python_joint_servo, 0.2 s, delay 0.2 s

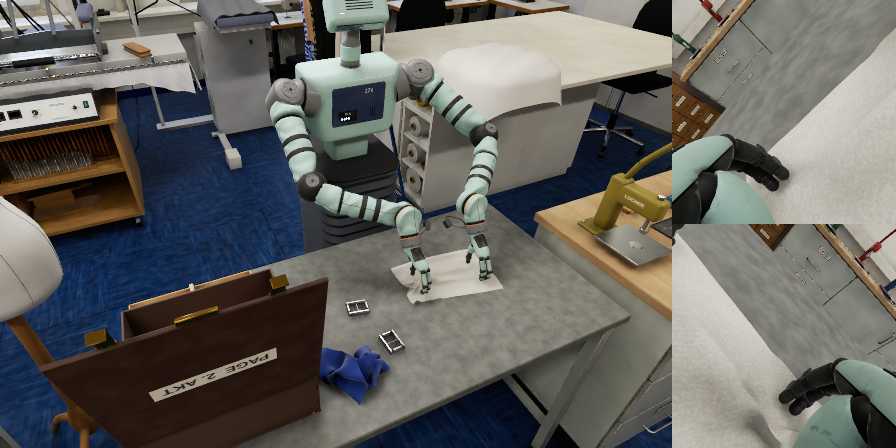R joints 57 15 -68 66 42 -77 97, 547 -9 14, -1 0 -100, 100 -6 -1, 66, tips 13 0 105, 18 79 105, 3 79 105. L joints 53 40 -69 77 47 -56 76, 569 179 13, -1 0 -100, -100 6 1, 66, tips 13 0 105, 18 -78 105, 3 -79 106. Torso joints 312. Base. Camera 1308 -578 935, -74 30 -61, 38 92 -2
right.servo_j([0.996, 0.258, -1.186, 1.157, 0.732, -1.349, 1.700])
right.gripper.move(0.066)
right.move_thumb(0.013, 0.000, 0.105)
right.move_index(0.018, 0.079, 0.105)
right.move_middle(0.003, 0.079, 0.105)
left.servo_j([0.926, 0.701, -1.202, 1.336, 0.825, -0.982, 1.320])
left.gripper.move(0.066)
left.move_thumb(0.013, 0.000, 0.105)
left.move_index(0.018, -0.078, 0.105)
left.move_middle(0.003, -0.079, 0.106)
torso.move(0.312)
base.move(0.000, 0.000, 0.000)

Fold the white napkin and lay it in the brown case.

right.servo_j([0.996, 0.244, -1.191, 1.123, 0.722, -1.321, 1.689])
left.servo_j([0.930, 0.690, -1.209, 1.307, 0.851, -0.970, 1.295])
left.gripper.move(0.068)
left.move_middle(0.003, -0.081, 0.106)
